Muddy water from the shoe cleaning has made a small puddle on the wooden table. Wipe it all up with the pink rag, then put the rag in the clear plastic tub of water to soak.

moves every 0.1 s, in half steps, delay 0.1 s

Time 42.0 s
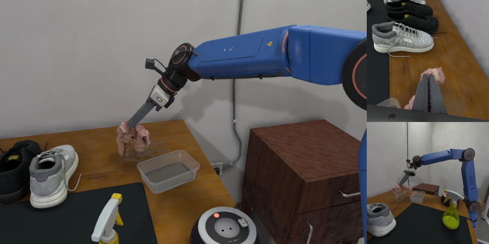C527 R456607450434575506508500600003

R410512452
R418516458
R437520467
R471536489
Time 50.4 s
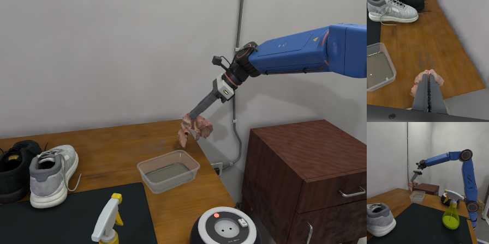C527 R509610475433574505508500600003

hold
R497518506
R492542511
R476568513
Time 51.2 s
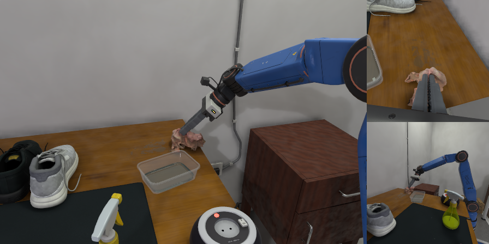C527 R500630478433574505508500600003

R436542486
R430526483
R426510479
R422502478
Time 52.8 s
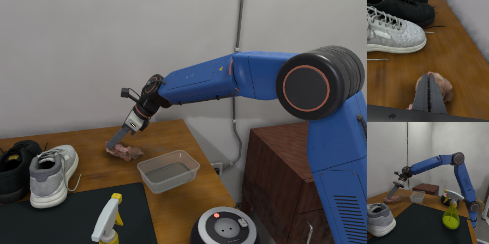C527 R436631462433574506508500600003

R467414499
R482446505
R500490514
R527534523
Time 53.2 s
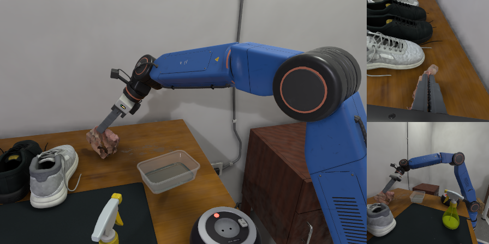C527 R430618463434575506508500600003

R552558527
R563562527
R563556524
R564546523
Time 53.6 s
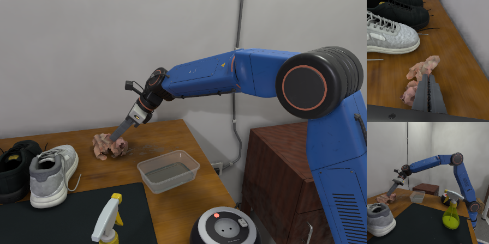C527 R440630469433574505508500600003

R568538521
R574526524
R578514525
R580504527
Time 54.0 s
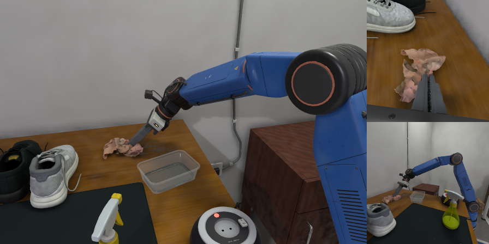C527 R456638474433574506508500600003

R581498525
R581496525
R581494525
R581496525
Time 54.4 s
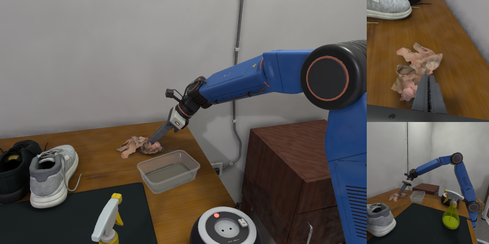C527 R473639479433574505508500600003

R581496525
R581496525
R580494527
R574480524
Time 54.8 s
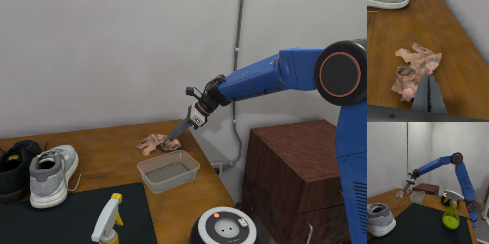C527 R490639484433574505508500600003

R567464520
R548440513
R531420508
R523404505
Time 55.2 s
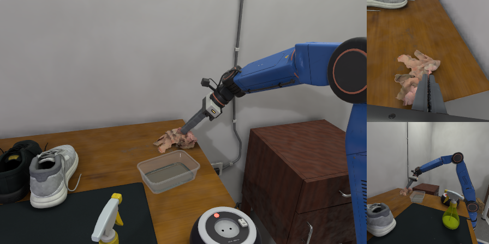C527 R503630488433574505508500600003

R523402505
R518418504
R514440503
R507468501
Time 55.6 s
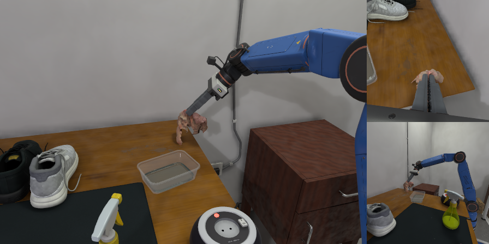C527 R507612489433574506508500600003

R503486500
hold
hold
hold
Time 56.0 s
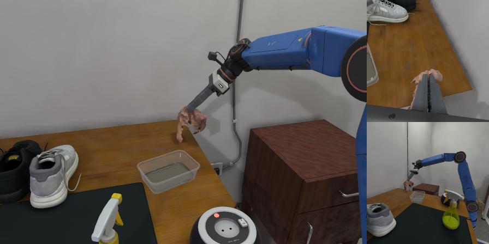C527 R507610490433574505508500600003

hold
R499496499
R479492496
R453490491
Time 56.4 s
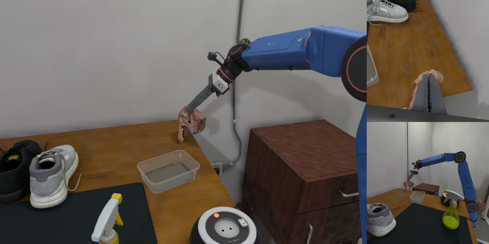C527 R507610490433574505508500600003

R428488486
R408484484
R398480482
R395482483
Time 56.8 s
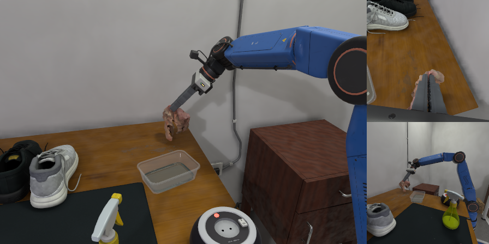C527 R489608487434575505508500600003

R396484481
R396484481
R396490478
R396498478
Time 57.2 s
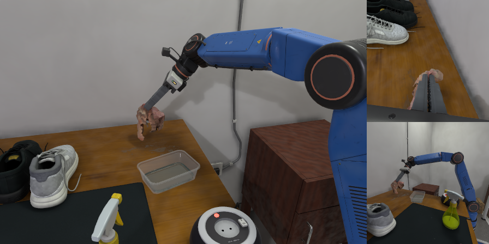C527 R466605484434575505508500600003

R398504477
R398508474
R398508474
R398506474
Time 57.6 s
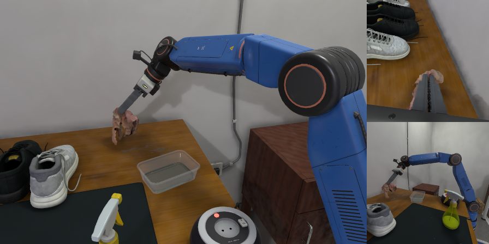C527 R442608479434575505508500600003

R399508475
R403510477
R432522482
R466536487
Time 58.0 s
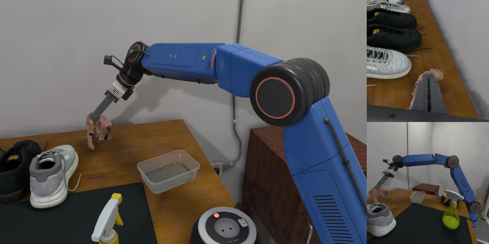C527 R421611474434575505508500600003

R510554493
R542572496
R561570500
R566560500
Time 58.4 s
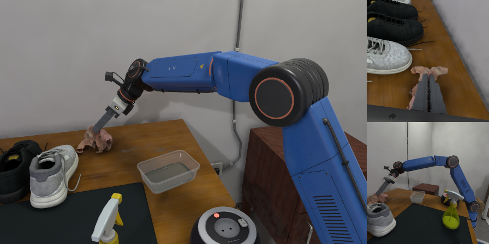C527 R424625473433574505508500600003

R571552501
R572546500
R575532500
R579518501
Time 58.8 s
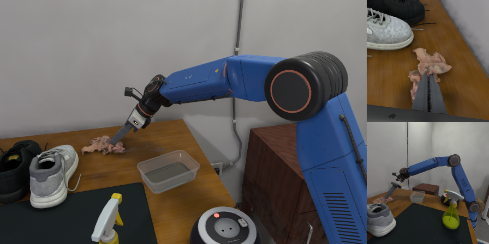C527 R439637473433574506508500600003

R585506504
R588500504
R586496505
R585496504
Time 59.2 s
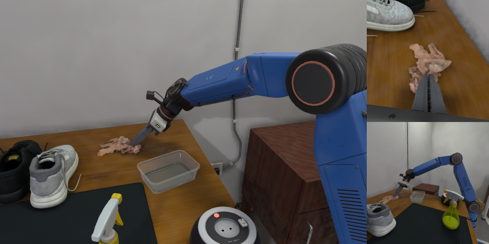C527 R457639474433574506508500600003

R585496501
R586496499
R586496497
R586496494
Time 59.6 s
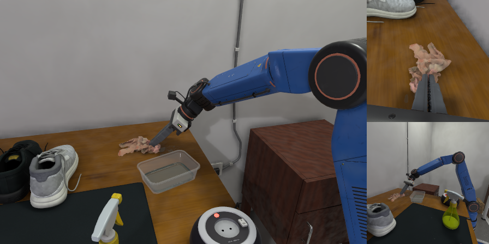C527 R475639474433574506508500600003

R586496494
R585498495
R585496495
R585494495
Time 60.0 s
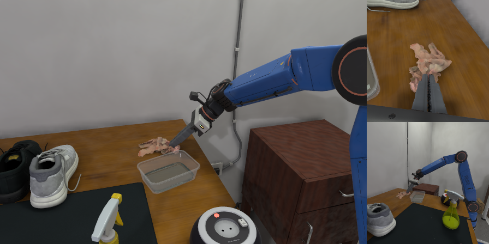C527 R494639472433574506508500600003

R579482498
R568464501
R548442505
R530420506
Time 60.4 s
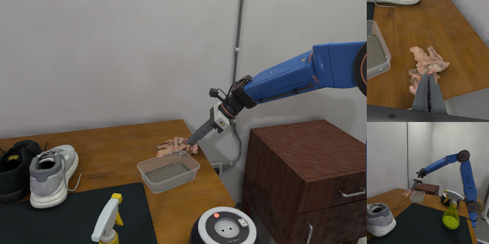C527 R509634472433574506508500600003

R520404511
R520400511
R517416508
R511440505
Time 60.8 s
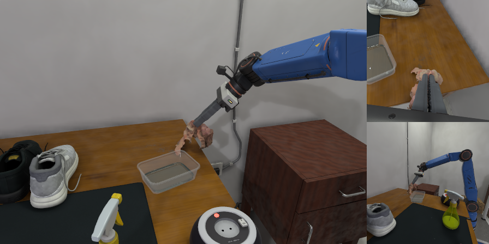C527 R514615474433574506508500600003

R506468503
hold
hold
hold
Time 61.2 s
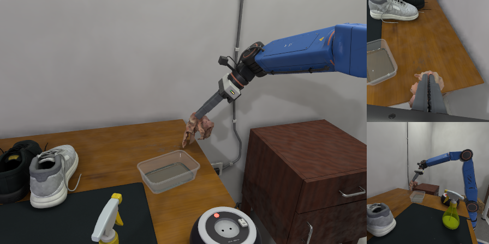C527 R515610475433574505508500600003

hold
hold
R479492505
R451490511
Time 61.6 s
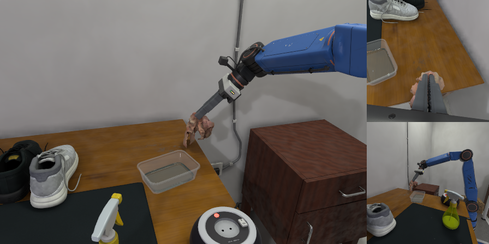C527 R514610475433574505508500600003

R423490517
R406486520
R397484524
R396484522
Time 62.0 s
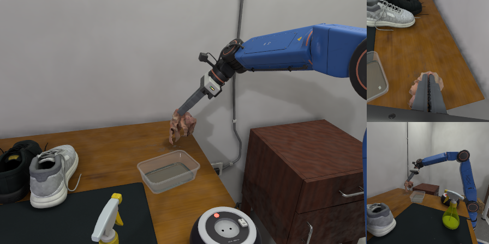C527 R496608480434575505508500600003

R396488522
R394492524
R394500524
R397506524
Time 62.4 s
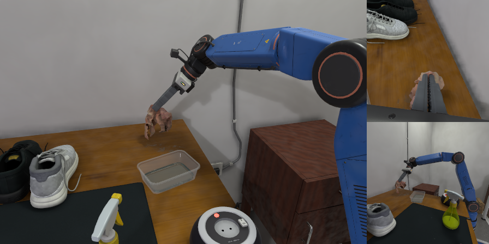C527 R473607485434575505508500600003

R397508524
R396510525
R397512524
R406514520
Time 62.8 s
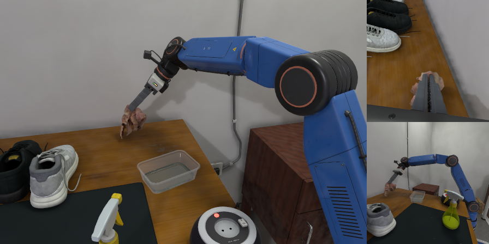C527 R450610491434575505508500600003

R435526516
R473544508
R515562495
R543572483
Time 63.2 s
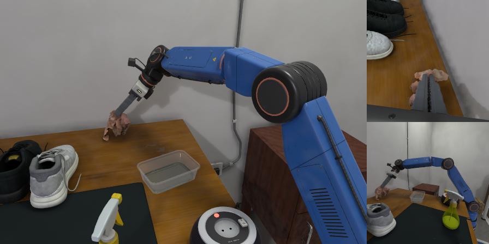C527 R439619494434575505508500600003

R556566479
R557554478
R556546476
R559538473
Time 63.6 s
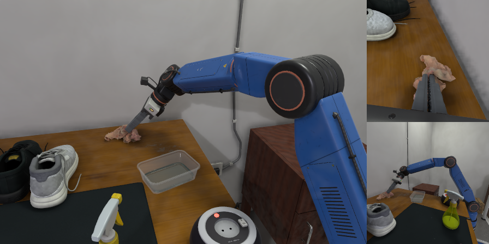C527 R450633490433574506508500600003

R564526470
R567510467
R570502464
R571500466
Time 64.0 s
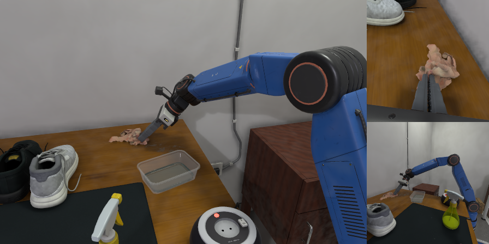C527 R463639483433574506508499600003

R571496466
R570498464
R570498464
R570496464
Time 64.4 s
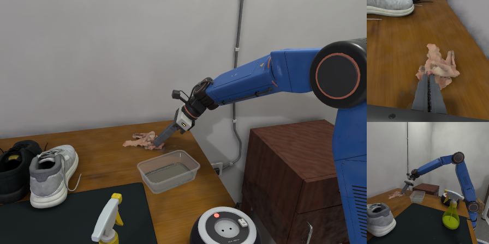C527 R478639475433574506508499600003

R570496464
R571498466
R573498470
R574496477
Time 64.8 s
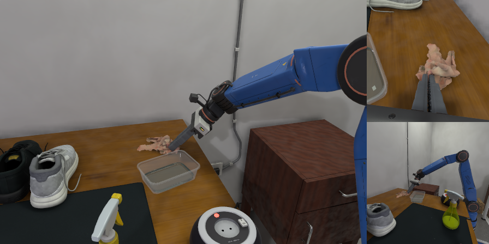C527 R493639468433574506508499600003

R575498483
R575494491
R567476503
R553458512
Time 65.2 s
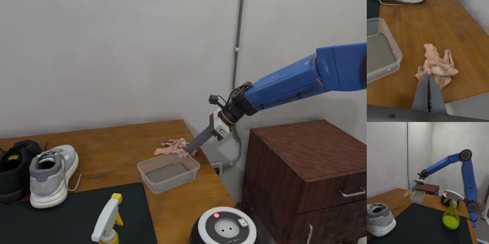C527 R509638465433574506508500600003

R529438519
R512424525
R505410530
R504404531
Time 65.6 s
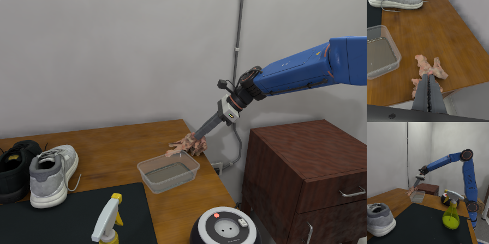C527 R514625470433574505508500600003

R502418527
R503440520
R502468510
R503486503
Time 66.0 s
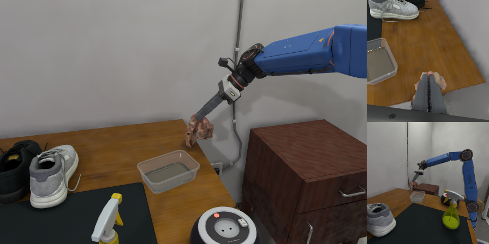C527 R515610475434574505508500600003

hold
hold
hold
hold
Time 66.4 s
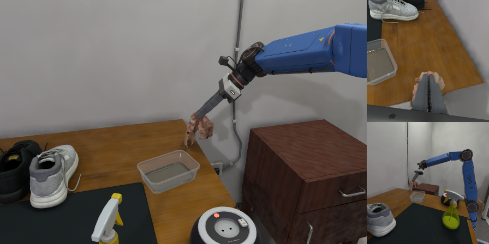C527 R515610475433574505508500600003

hold
R477492492
R452488484
R424486475
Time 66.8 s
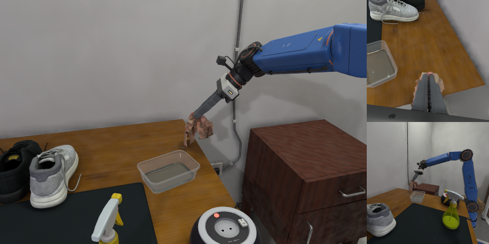C527 R511609474433574505508500600003

R406484471
R397484468
R397486468
R396494470
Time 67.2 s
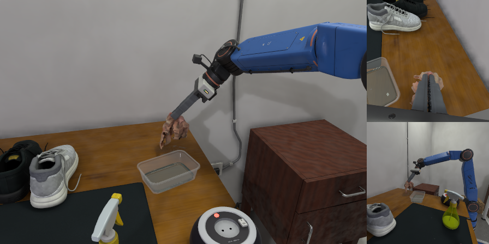C527 R491607469434575505508500600003

R396504470
R398512471
R400514471
R407520472
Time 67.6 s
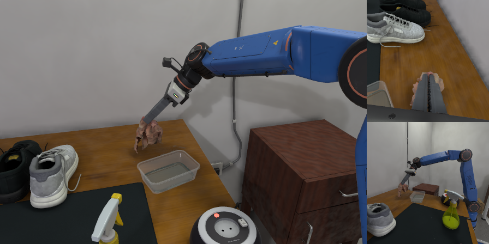C527 R467609463434575505508500600003

R425528478
R463548490
R506566500
R536570509
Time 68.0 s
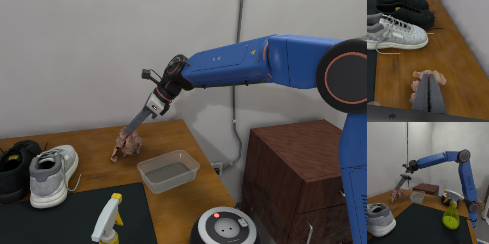C527 R455619460434575505508500600003

R550564514
R553554514
R551546513
R554536513
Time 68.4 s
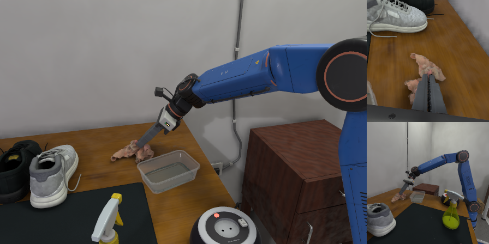C527 R464633462433574505508500600003

R557528516
R561516517
R564506520
R567498523
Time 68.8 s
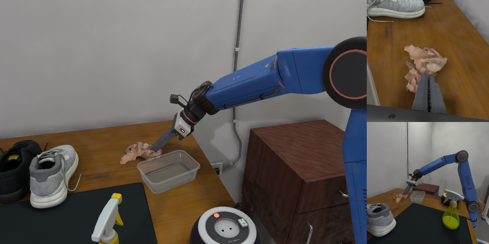C527 R477639466433574505508500600003

R564498523
R564496523
R566496524
R567496523
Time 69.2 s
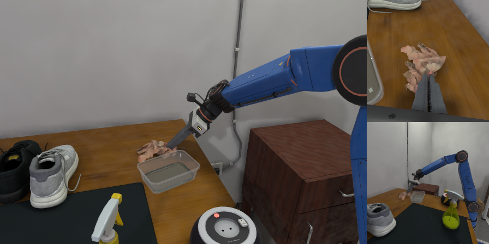C527 R491639471433574505508500600003

R566496521
R566494521
R563488518
R553470512
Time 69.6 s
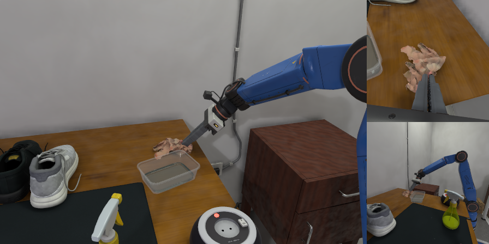C527 R505639475433574505508500600003

R541452501
R530436492
R520426488
R518410484
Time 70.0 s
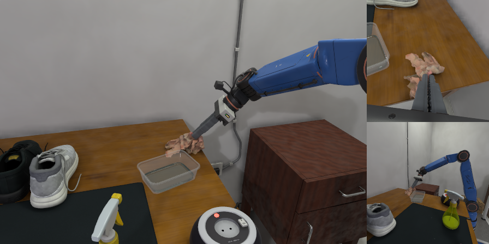C527 R513628475433574506508500600003

R519402480
R517414483
R512440487
R508468494
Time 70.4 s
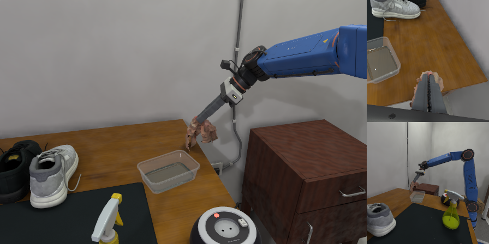C527 R516611472433574506508500600003

hold
hold
hold
hold
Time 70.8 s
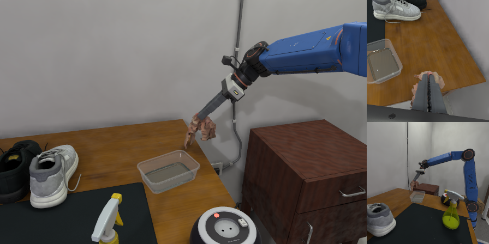C527 R517608471433574505508500600003

R501496499
hold
R500490497
R495474487500496500500
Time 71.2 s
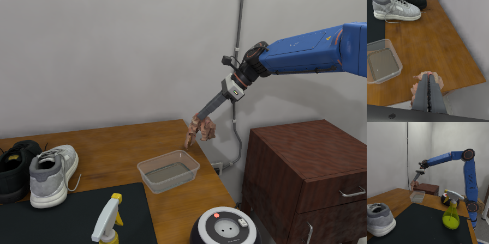C527 R517608471433574505508500600003

R488454475500492500500
R481434459500488500500
R470428444500486500500
R460442429499486501500
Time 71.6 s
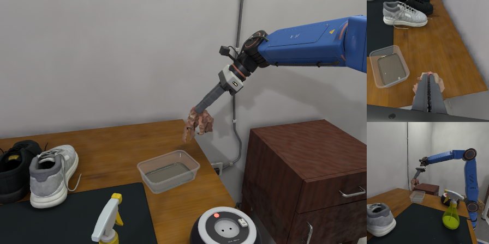C527 R513598465433575501501500600003

R454464415499484501500
R451482409499484501500
R450492408500484500500
R451494409500484500500
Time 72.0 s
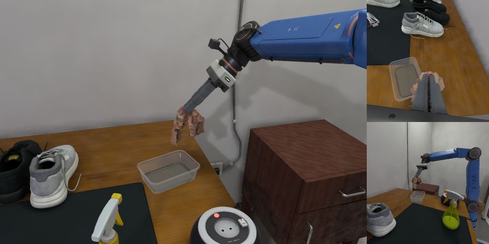C527 R502592447434574494490500600003

R454496415499484501500
R465496433499488501500
R475496454499492501500
R490496476
